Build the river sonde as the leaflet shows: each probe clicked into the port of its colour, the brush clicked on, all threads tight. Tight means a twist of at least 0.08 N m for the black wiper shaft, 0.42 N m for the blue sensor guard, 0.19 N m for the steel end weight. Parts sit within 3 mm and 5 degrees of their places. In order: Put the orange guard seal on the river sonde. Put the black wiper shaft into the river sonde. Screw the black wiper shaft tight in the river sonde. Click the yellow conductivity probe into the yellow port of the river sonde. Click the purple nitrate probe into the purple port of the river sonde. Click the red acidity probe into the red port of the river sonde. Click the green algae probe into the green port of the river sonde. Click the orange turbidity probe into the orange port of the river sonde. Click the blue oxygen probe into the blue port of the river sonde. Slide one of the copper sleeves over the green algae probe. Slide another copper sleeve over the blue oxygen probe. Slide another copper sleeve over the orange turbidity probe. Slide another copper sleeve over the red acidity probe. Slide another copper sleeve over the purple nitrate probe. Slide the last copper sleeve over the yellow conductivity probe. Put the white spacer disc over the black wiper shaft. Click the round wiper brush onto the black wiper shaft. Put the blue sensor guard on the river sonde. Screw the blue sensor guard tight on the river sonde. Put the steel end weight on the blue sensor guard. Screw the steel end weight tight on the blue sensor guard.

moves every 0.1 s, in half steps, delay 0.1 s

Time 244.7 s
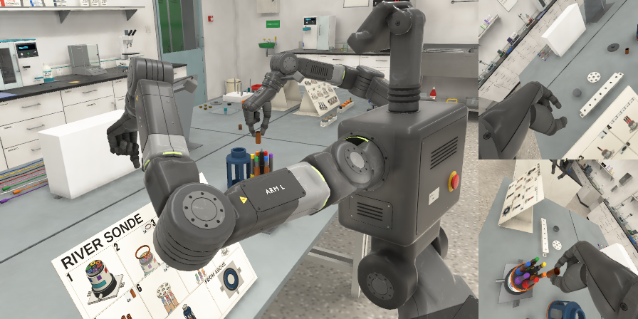C520 R516587540500600500412500452004t515534625i515561626m507545564r490543557l478541552e608558577 L449576448500600500569500428009t515470624i515435625m506457574r490460566l478461560e487570369

R503522499e504502502
R504508500e504502502
hold
hold
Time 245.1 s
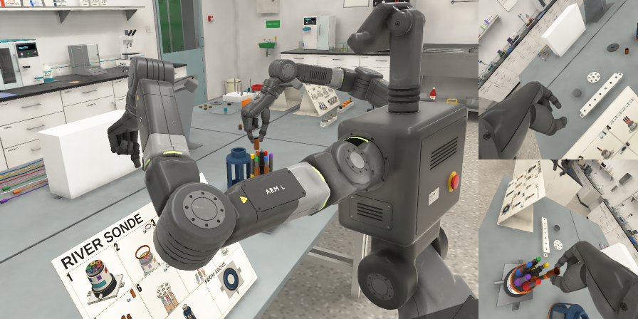C520 R515591539499600500412499452004t515534625i515561626m507545564r490543557l478541552e608559578 L449576449500600500569500428009t515470624i515435625m506457574r490460566l478461560e487570369

R502498501
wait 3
Rt502508498
hold
R506498501
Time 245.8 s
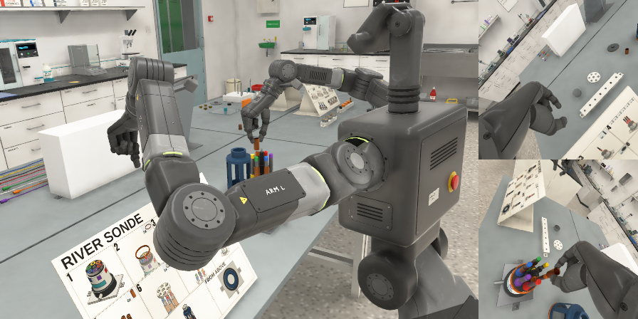C520 R515592539499600500412499452004t515534625i515561626m507545564r490543557l478541552e608559578 L449576449500600500569500428009t515470624i515435625m506457574r490460566l478461560e487570369

hold
hold
hold
R504504502
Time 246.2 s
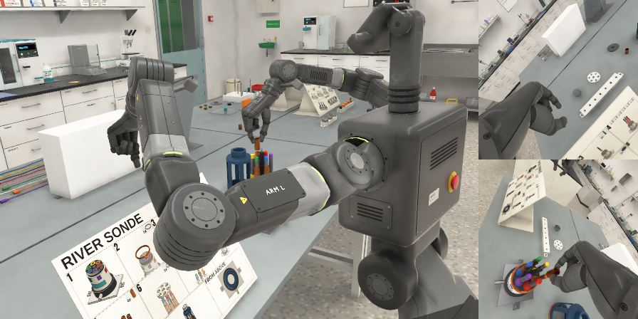C520 R515592539499600500412499452004t516534625i515561626m507545564r490543557l478541552e608559578 L449576449500600500569500428009t515470624i515435625m506457574r490460566l478461560e487570369

R506512502499500502500
R506516502
R504514502
R502506501
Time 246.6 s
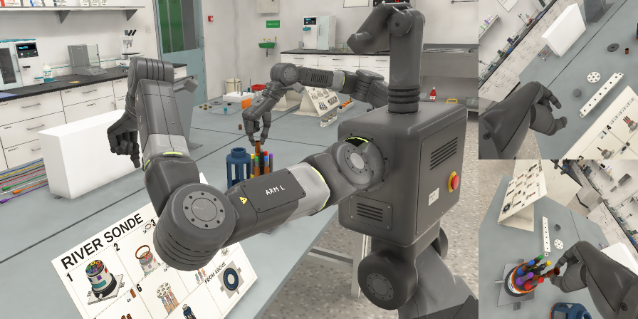C520 R516594540498600499412498452004t516534625i515561626m507545564r490543557l478541552e609561578 L449576449500600500569500428009t515470624i515435625m506457574r490460566l478461560e487570369

R502502501
hold
hold
hold
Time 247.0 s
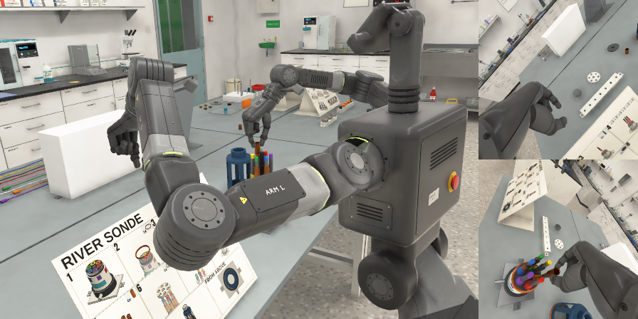C520 R516595540498600499412498452004t516534625i515561626m507545564r490543557l478541552e609562578 L449576449500600500569500428009t515470624i515435625m506457574r490460566l478461560e487570369

R504516502492500494500
R501534503482500490500
R500544504479500489500
R499542506481500490500
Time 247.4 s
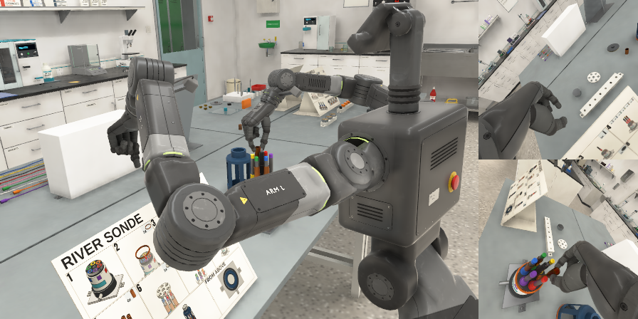C520 R516601540504599490412498452004t516534625i515561626m507545564r490543557l478541552e608567579 L449576449500600500569500428009t515470624i515435625m506457574r490460566l478461560e487570369

R501538503487498495500
R502530501e502514501
R504516500500500500500
hold
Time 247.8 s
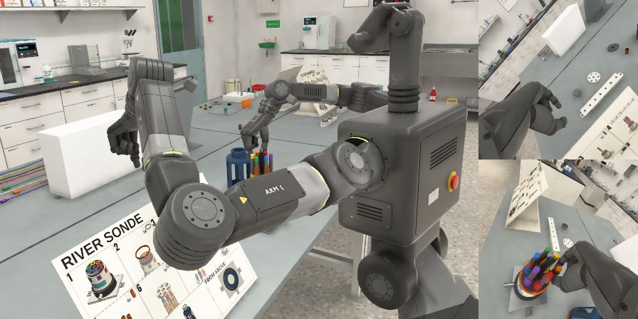C520 R516607540506599484413498451004t516534625i515561626m507545564r490543557l478541552e607571579 L449576449500600500569500428009t515470624i515435625m506457574r490460566l478461560e487570369

hold
R502498501
Rt500506498i501494498
Rt500502499i500498499
Rt500499500i500501500
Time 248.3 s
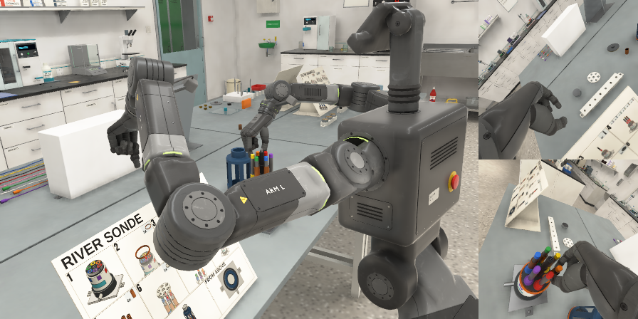C520 R516608540507599484412498452004t516534625i515561626m507545564r490543557l478541552e607570579 L449576449500600500569500428009t515470624i515435625m506457574r490460566l478461560e487570369

Rt500499500i500501500
Rt501498500i500502500
Rt500498500i499502500
Rt500497500m500500501
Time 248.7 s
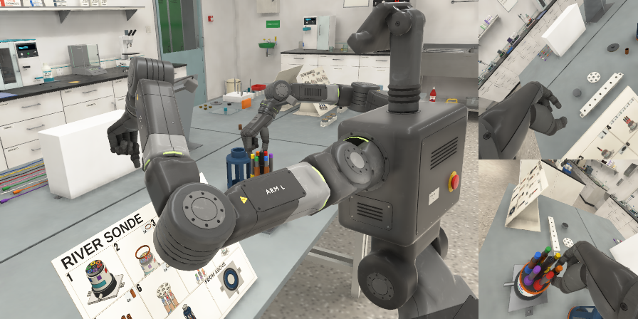C520 R516608540507599484412498452007t516532625i515563626m507545564r490543557l478541552e607570579 L449576449500600500569500428009t515470624i515435625m506457574r490460566l478461560e487570369

Ri500501500m500500502r500500502l500499502
R502494501m500500504r500497504l501498503
R502476501i500499500m499500505r500497504l500499505
R504454502r500500502
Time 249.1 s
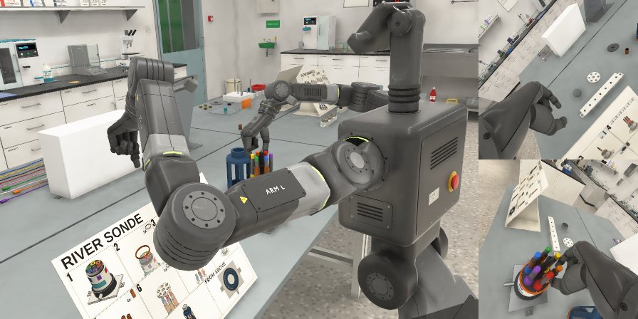C520 R516607540507599484412498452011t516529625i515565626m507544567r490541560l479539555e607570579 L449576449500600500569500428009t515470624i515435625m506457574r490460566l478461560e487570369

R506438502m499501504r500500502l500500503
R509436504m500500502r500499503
R517458516m500500502l501500502
R530492532504500502500m500500502r500500502
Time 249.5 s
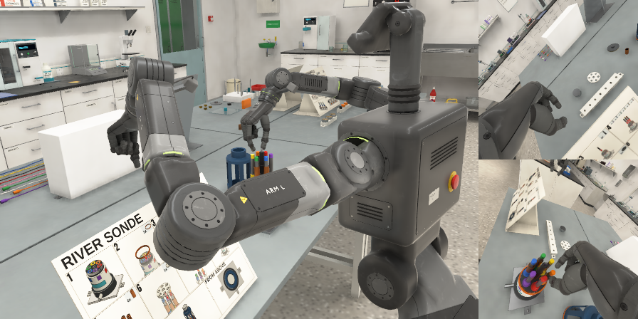C520 R516596540507599484412498452010t516529625i515564626m506545571r490540563l478539558e607566578 L449576449500600500569500428009t515470624i515435625m506457574r490460566l478461560e487570369

R545526552506500502500r500500502e553512514
R558546564506500502500m500500502r500501501e567522516
R564558569506500502500r500500501e573528513
R567560568507500503500m500499501
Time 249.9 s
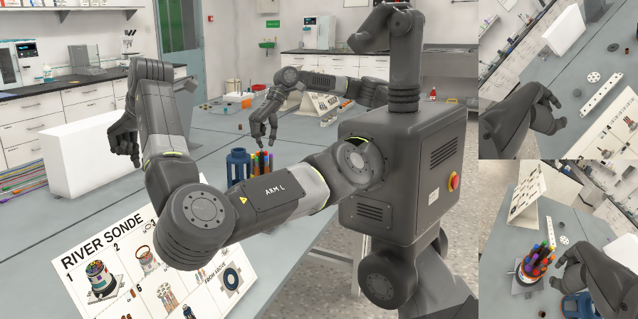C520 R524600550505599488412499452010t516529625i515564626m506544573r490540565l479539560e617567581 L449576449500600500569500428009t515470624i515435625m506457574r490460566l478461560e487570369

R569562562507500503500m500499501
R574568555507500503500
R578572546507500503500
R578574535507500503500
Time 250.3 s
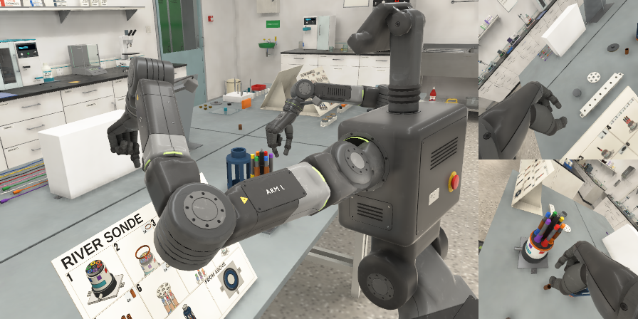C520 R538613563503600492412499452010t516529625i515564626m506543574r490540566l479539560e633575582 L449576449500600500569500428009t515470624i515435625m506457574r490460566l478461560e487570369

R581576524507500503500
R582578517507500503500e580514482
R573576513506500502500
R561576511504500502500
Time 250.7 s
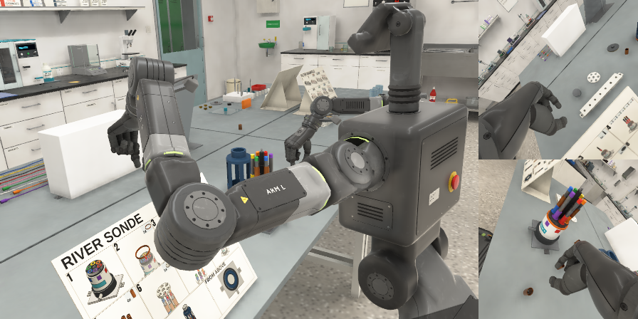C520 R554629569500600498412499452010t516529625i515564626m506543574r490540566l479539560e651580579 L449576449500600500569500428009t515470624i515435625m506457574r490460566l478461560e487570369

R537564505
R516548503
R502526501
R499510502
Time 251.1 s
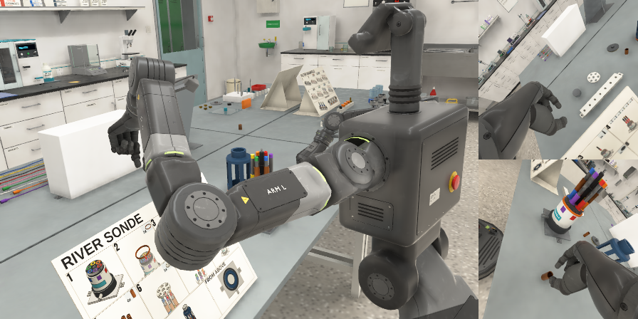C520 R563643570500600499412499452010t516529625i515564626m506543574r490540566l479539560e658583576 L449576449500600500569500428009t515470624i515435625m506457574r490460566l478461560e487570369

hold
hold
hold
R502510501t500496500i500504500
R502522501
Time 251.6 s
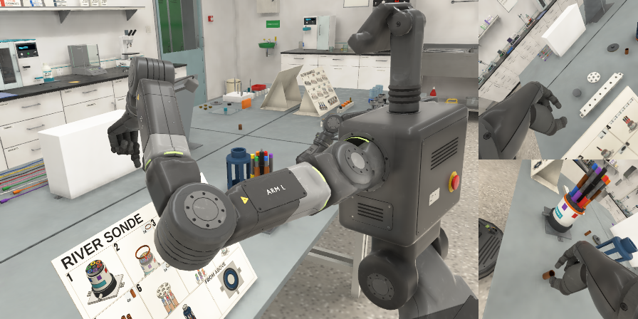C520 R563644570500600499412499452010t516529625i515564626m506543574r490540566l479539560e658584576 L449576449500600500569500428009t515470624i515435625m506457574r490460566l478461560e487570369

R502526501
R499522502502500501500
R500514500
hold
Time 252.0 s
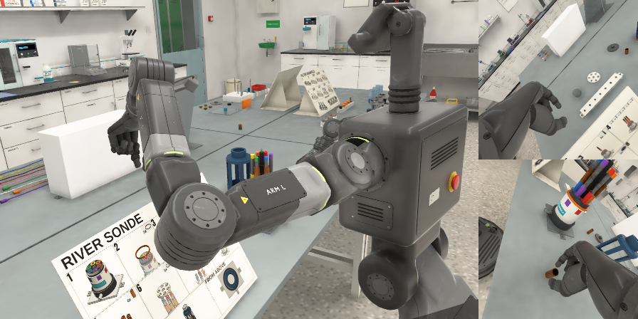C520 R563649571500600500412500452015t515525625i515567626m506543574r490540566l479539560e658585576 L449576449500600500569500428009t515470624i515435625m506457574r490460566l478461560e487570369

hold
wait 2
R499498502
hold
hold
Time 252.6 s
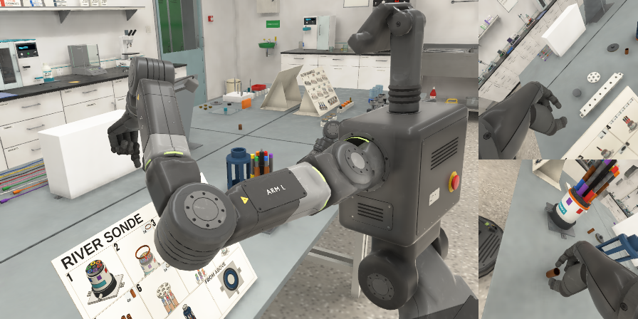C520 R563650571500600500412500452015t515525625i515568626m506543574r490540566l479539560e658585576 L449576449500600500569500428009t515470624i515435625m506457574r490460566l478461560e487570369

hold
R497500501t500507500i500494500
hold
R497500501i500493500
Rt500505500i501493500
Rt500505500i501493500
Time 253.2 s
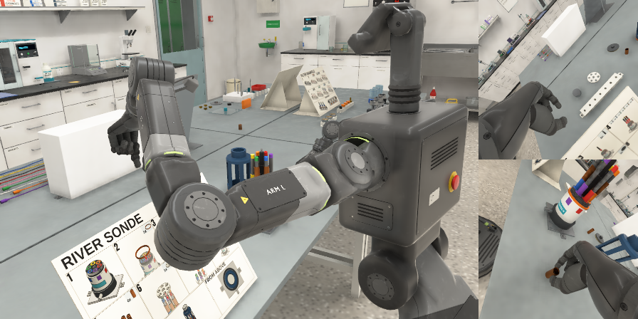C520 R562650571500600500412500452007t515531625i515562626m506543574r490540566l479539560e657586576 L449576449500600500569500428009t515470624i515435625m506457574r490460566l478461560e487570369

R502498501t500503499i501496499
Rt500508497i501493497m500500497r500501498l500500498
Rr500500497
Rt501511497i501491497m500500497r500500497l501500497
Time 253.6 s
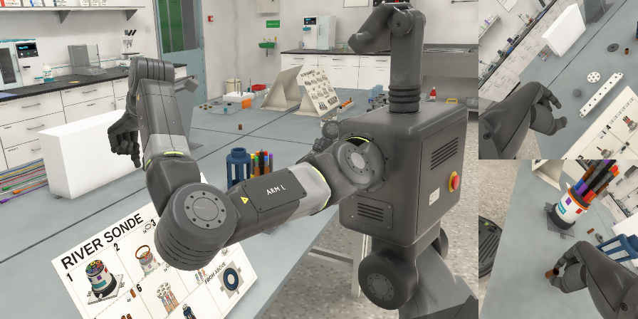C520 R562650571500600500412500452005t515531625i516559626m506543574r490540565l479539559e657586576 L449576449500600500569500428009t515470624i515435625m506457574r490460566l478461560e487570369

R500496500m500500497r500500497
R500484500t501510498m500500497r500500497l501500498
R500470500t501509498i502490497m500500497r500500497l500500498
R502464501
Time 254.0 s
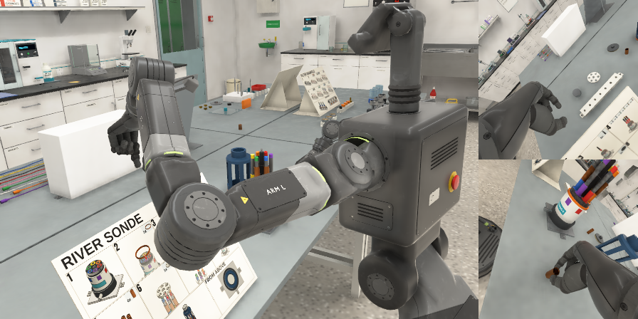C520 R562649571499600500412500452004t515533624i516560626m506544570r490540562l479539556e657585576 L449576449500600500569500428009t515470624i515435625m506457574r490460566l478461560e487570369

R502466501m500500497r500501498l500500498
R500476500
hold
Rm500501498r499501499l500501499
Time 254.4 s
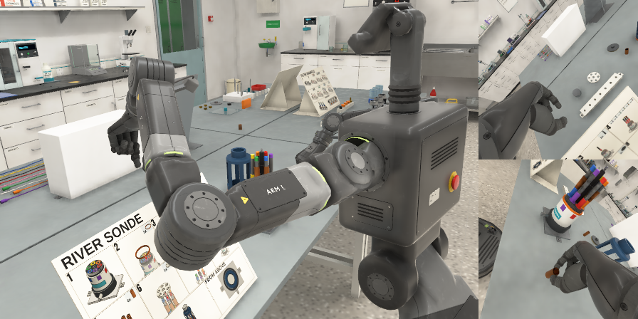C520 R562642571499600500412500452004t515533625i516560626m506544566r491540559l479540554e658583576 L449576449500600500569500428009t515470624i515435625m506457574r490460566l478461560e487570369

hold
hold
R494488493500506500500r500501499l500501499
R484474487500512500500
R471454477500522500500
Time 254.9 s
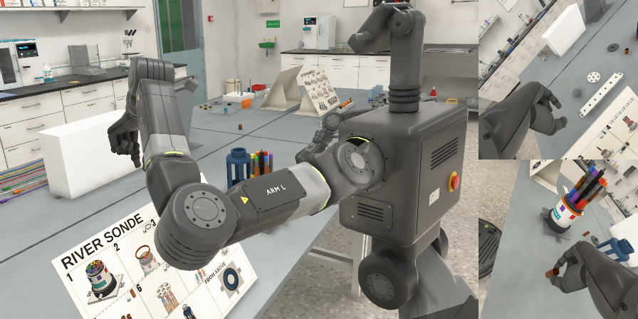C520 R562642570500600500412500453005t515533625i516560626m506545565r490541558l478541553e658583576 L449576449500600500569500428009t515470624i515435625m506457574r490460566l478461560e487570369

R461440470500530500500e481474509
R455430463499534502500
R451424462499536502500t502510498
R452424460499538502500
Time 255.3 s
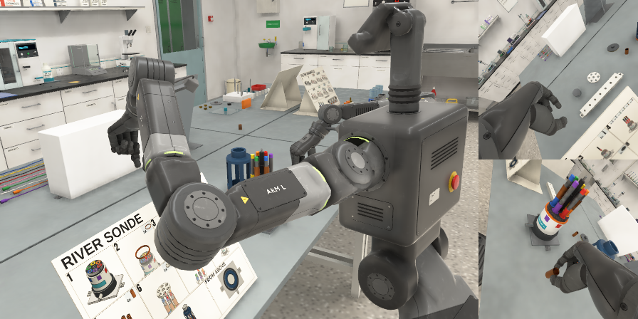C520 R554630564499600500404499471005t515533625i516560626m506545565r490542557l478541552e654579578 L449576449500600500569500428009t515470624i515435625m506457574r490460566l478461560e487570369

R449422461499540502500
R451426462499540502500
R452424460500538500500
R452424460500538500500e423450507
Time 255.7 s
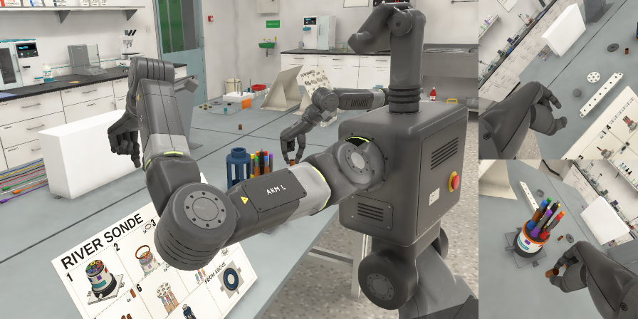C520 R544615556499600500400499498005t516533625i516560626m506545565r490542557l478541552e643573581 L449576449500600500569500428009t515470624i515435625m506457574r490460566l478461560e487570369

R450424459499538502500
R449424461499540502500
R453426463499538502500
R453426463499538502500
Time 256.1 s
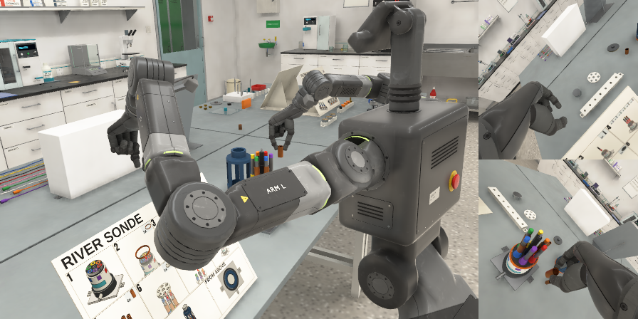C520 R533600548498600501403498525005t516533625i516560626m506545565r490542557l478541552e626563581 L449576449500600500569500428009t515470624i515435625m506457574r490460566l478461560e488570369

R458436465500534500500
R468462473500528500500
R477488482501520503500
R489514491500510500500
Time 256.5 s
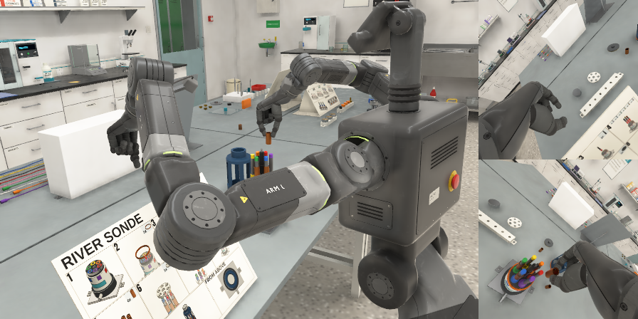C520 R523587540498600501413498549005t516533625i516560626m506545565r490542557l478541552e608552576 L449576448500600500569500428009t515470624i515435625m506457574r490460566l478461560e487569369

R497526497e488504497
R502522501500500500500
hold
R503500499
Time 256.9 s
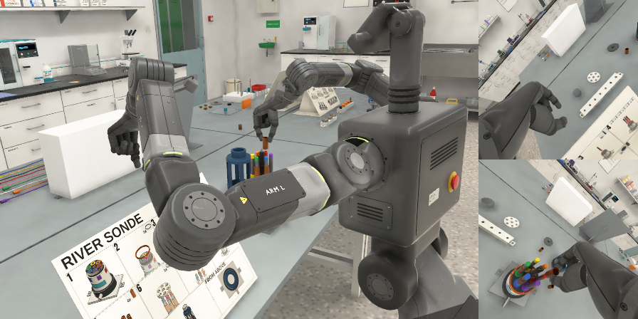C520 R522591540498600501414498552005t516533625i516560626m506545565r490542557l478541552e606553576 L449576449500600500569499428009t515470624i515435625m506457574r490460566l478461560e487570369

hold
hold
Rt502510497i500491498
hold
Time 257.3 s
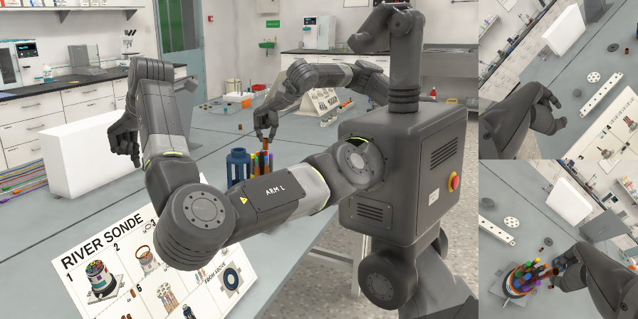C520 R522592539498600502414497551005t516533625i516560626m506545565r490542557l478541552e606553576 L449576449500600500569500428009t515470624i515435625m506457574r490460566l478461560e487570369

hold
hold
hold
R504498502
